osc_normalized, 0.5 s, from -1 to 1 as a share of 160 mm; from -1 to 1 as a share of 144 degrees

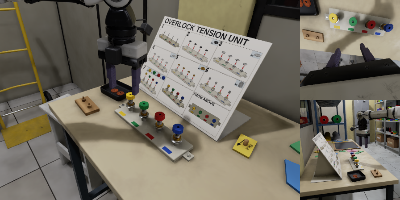R 724 68 157, 0 0 -100, 41 -91 0, 60. Camera 478 -342 417, 54 65 -54, 78 -62 3

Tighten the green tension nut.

done
